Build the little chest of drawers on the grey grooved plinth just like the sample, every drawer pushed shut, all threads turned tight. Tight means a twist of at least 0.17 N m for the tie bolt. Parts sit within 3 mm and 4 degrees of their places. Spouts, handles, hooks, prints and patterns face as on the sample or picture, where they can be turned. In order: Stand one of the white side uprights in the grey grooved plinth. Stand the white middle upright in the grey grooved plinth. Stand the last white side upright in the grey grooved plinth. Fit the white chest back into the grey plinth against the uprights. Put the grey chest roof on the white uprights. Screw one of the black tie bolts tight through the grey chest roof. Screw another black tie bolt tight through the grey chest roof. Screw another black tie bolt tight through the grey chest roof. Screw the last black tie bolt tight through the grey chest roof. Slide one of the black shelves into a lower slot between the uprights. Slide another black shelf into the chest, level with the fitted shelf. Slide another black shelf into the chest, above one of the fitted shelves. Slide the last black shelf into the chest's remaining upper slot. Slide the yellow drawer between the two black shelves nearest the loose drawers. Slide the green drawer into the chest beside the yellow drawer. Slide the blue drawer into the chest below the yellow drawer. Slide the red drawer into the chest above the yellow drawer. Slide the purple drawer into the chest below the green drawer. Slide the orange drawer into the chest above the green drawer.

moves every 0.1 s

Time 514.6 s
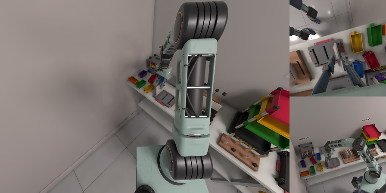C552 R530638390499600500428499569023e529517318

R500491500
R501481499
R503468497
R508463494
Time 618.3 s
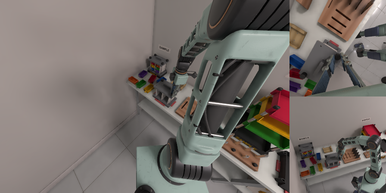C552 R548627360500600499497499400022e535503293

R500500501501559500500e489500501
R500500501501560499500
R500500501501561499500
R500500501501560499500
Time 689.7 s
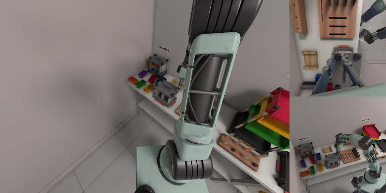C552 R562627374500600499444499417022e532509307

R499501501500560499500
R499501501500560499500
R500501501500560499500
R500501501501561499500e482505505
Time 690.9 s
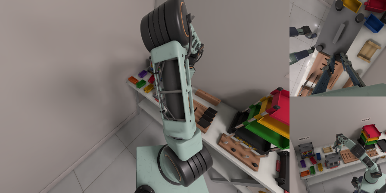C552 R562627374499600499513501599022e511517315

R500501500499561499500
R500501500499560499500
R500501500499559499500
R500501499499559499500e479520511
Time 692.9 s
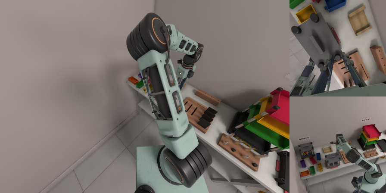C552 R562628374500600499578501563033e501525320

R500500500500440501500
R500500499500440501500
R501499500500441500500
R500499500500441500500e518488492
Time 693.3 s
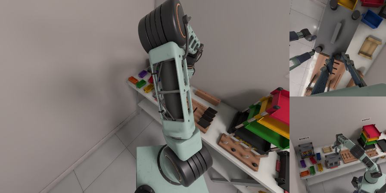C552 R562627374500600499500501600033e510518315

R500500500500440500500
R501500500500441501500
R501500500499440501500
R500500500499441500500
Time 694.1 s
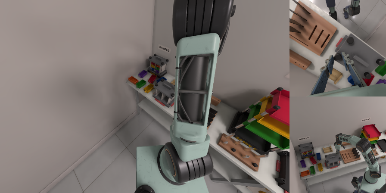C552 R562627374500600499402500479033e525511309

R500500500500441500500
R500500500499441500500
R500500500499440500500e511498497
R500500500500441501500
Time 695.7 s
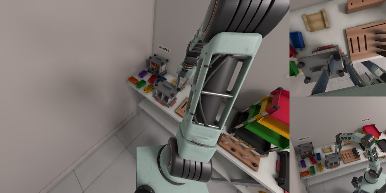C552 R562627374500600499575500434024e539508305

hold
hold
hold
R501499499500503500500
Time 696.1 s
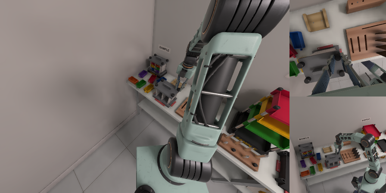C552 R562627374500600499575500433022e539508305

R501499499500517500500
R501499499500534500500
R501499499500548499500
R500499500500556499500
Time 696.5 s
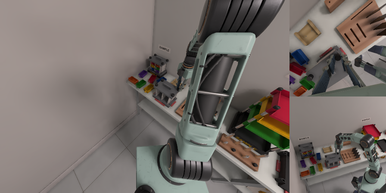C552 R562627374500600499529499404022e537509305

R500499500500560499500
R500499500500560499500
R500499501500559499500e484502505
R500499501500559499500
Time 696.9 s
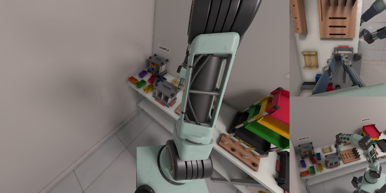C552 R562627374500600499444499417022e532509307

R499499501500559499500
R499499501501560499500
R500499501501559499500
R500499501501559499500e482505505
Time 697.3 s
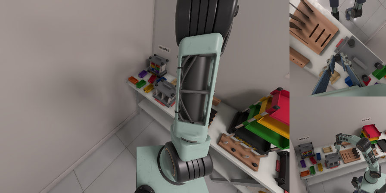C552 R562627373499600498400499492022e526511309

R500499501501560499500
R500499502501560498500
R500499502500560498500
R501499501500560498500
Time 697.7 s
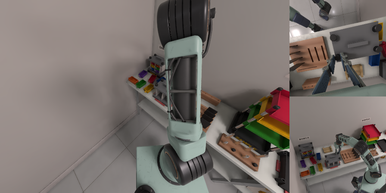C552 R561627374499600499431500573022e519513312

R501499501500559498500e479510507
R501499501500560498500
R501499501500560498500
R501499500499560499500e477515510
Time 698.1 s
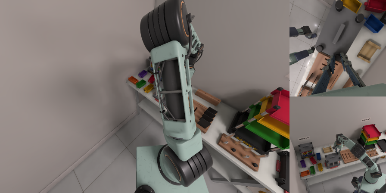C552 R561627374499600500513500599022e511517314

R501499500499560499500
R501499499499560499500
R500499499499559499500
R500499499499560499500
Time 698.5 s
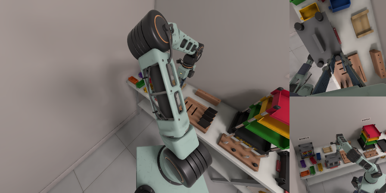C552 R562627374500600499585501552022e502524318

R500499499499560499500e480521512
R499499499500560500500
R499499499500559499500
R498499499500556499500e484522509
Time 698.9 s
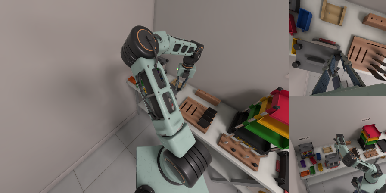C552 R562627374500600499594500467022e495533323

R498500500499535500500
R498500500499513500500
hold
hold
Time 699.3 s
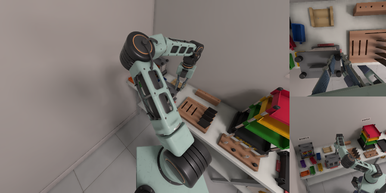C552 R562627374500600499585500447022e492536325

R498499499500482500511
R498499499500463500500
R498499499499450500500
R500500499499444500500e513483492
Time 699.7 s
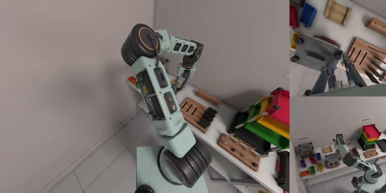C552 R562627374500600499600500501033e496531322

R501501500500440500500
R501500500500440500500
R500500500500440501500
R500500500500440501500e519484491
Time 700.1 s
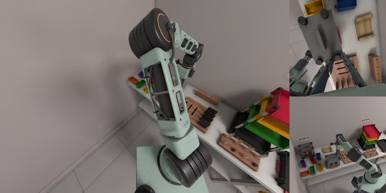C552 R562627374500600499562501578033e503523318

R500500500500441500500
R500499500500440500500
R501499500500440500500
R501500500499440500500
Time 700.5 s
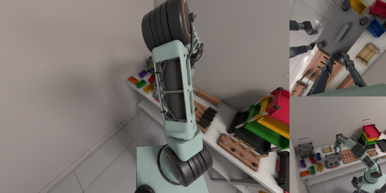C552 R562627374500600499478501598033e511517314

R500500499499440500500e517491494
R500500500500441501500
R500500500500440501500
R501500500500440500500
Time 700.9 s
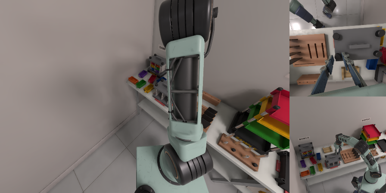C552 R562627374500600499410500544033e519513311

R500500500499440500500
R500499500499440500500
R500499500500441501500e513496495
R500500500500441501500
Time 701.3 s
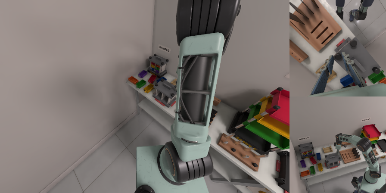C552 R562627374500600499409499458033e526510308

R500501500499441500500
R501500500500440500500
R500499500500440501500
R500500499499441501500
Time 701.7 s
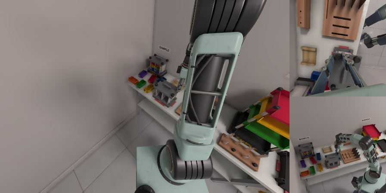C552 R562627374500600499476499403033e533509307

R500500500499441500500
R501500500500441500500e509499497
R500500500500440501500
R500500500500445501500
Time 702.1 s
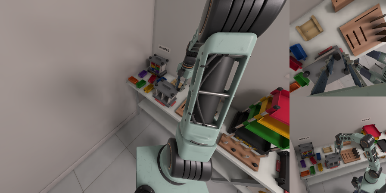C552 R562627374500600499560499420033e537509305

R501500500500466500500
R500500500500487500500
R499500500
hold
R500500500500501500467
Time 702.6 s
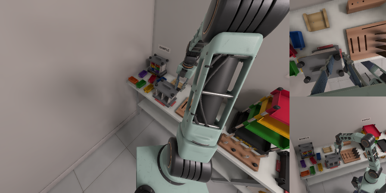C552 R562627374500600499575499434033e539508304

R500500500
hold
hold
hold
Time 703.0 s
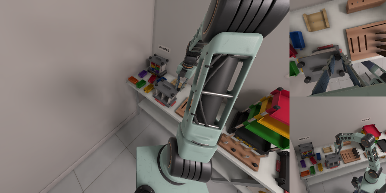C552 R562627374500600499575499434023e539508304

hold
R500500499500503500500
R500500499500517500500
R500500499500534500500
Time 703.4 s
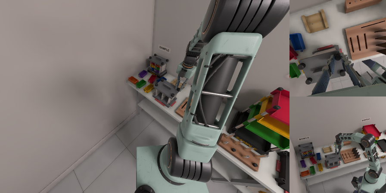C552 R562627374500600499568499427022e539508304

R500500500500548500500
R500500500500556499500
R500500500500559499500e485501504
R500500500501559499500
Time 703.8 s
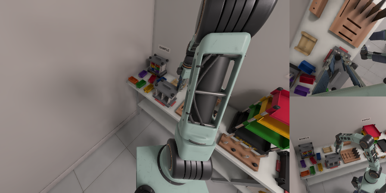C552 R562627374500600499495499400022e534509306

R499500501501559499500
R499500501500560499500
R500500501500560499500
R500500501501559499500e483504505
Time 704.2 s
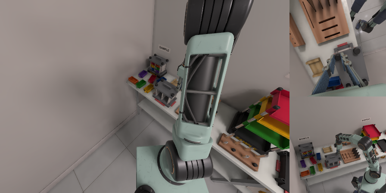C552 R562627374499600498419498441022e529510308

R500500501501559499500
R500500501500559498500
R500500501500560498500
R500500501500559498500
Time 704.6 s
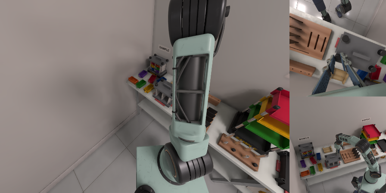C552 R562627374499600499403499525022e523512310

R500500501500560498500e479508507
R500500501500560498500
R501500501499560498500
R501500500499559498500
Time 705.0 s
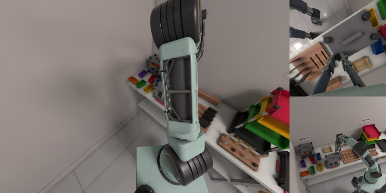C552 R561627374499600500459500591022e515515313

R501500500499560498500e477514510
R501500500499560499500
R501500500499560499500
R500500499499560499500e478518512
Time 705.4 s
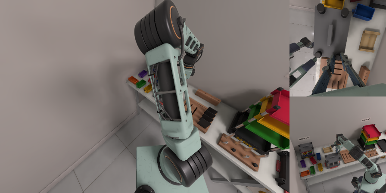C552 R562627374500600500545500589022e506520316

R500500499499560500500
R500500499499559500500
R500500499499560500500e481522512
R499500499499560500500
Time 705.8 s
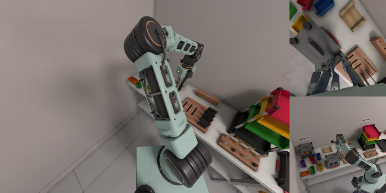C552 R562627374500600500598500521022e498528321

R499500499499560500500
R499500499499556500500
R498500499499535500500
hold
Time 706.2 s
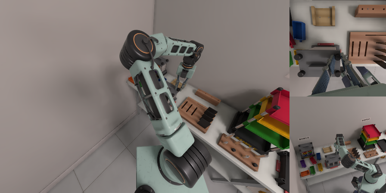C552 R562627374500600499586500449022e492536324

hold
hold
R498500499499483500510e502496498
R498500499499464500500
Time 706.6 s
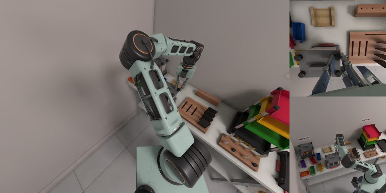C552 R562627374500600499590499456023e493535324

R498500500499450501500
R500500500499443501500e515482492
R501500500500441500500
R501500500500441500500
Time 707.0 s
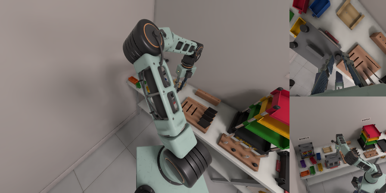C552 R562627374500600499594500533033e499527320

R501499500500440501500
R501499500500441501500e518484491
R500500500500441500500
R500500500500441500500
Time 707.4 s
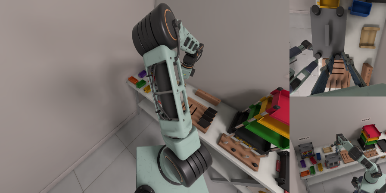C552 R562627374500600499533501594033e507520316

R501500500500440500500
R501500500500441500500
R499500500499441501500
R500499500499440501500e517492494
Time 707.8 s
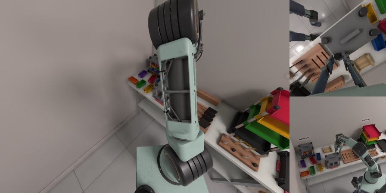C552 R562627374500600499447501585033e516514312

R501499500500440500500
R500500500500440500500
R500500499499441500500
R500500500499441501500
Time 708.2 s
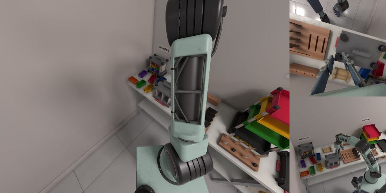C552 R562627374500600499401501513033e523511310

R500500500500440501500e514496495
R501500500500441501500
R500500500500440500500
R500500500500441500500
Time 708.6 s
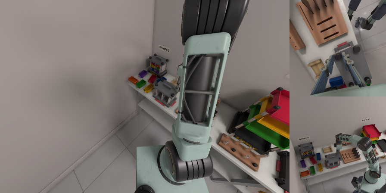C552 R562627374500600499428499430033e530510307

R500500500500441500500
R500500500499440501500
R500500500499440501500
R501500500500441500500e509498497
